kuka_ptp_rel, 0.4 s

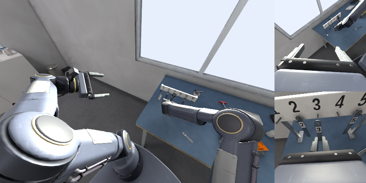R joints -30 66 15 87 65 -47 115, 581 150 66, 79 13 -59, 17 -99 0, 13. L joints 51 -30 -32 111 44 87 47, 198 430 355, 86 -21 -46, -42 -81 -42, 110. Torso joints 447. Base. Camera 33 53 683, 53 45 -72, 65 -76 0

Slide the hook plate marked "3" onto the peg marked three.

R: PTP_REL {A1 0.23, A2 0.33, A3 -0.11, A4 -0.95, A5 0.22, A6 0.49, A7 -0.73}
R: GRIP(9.1)
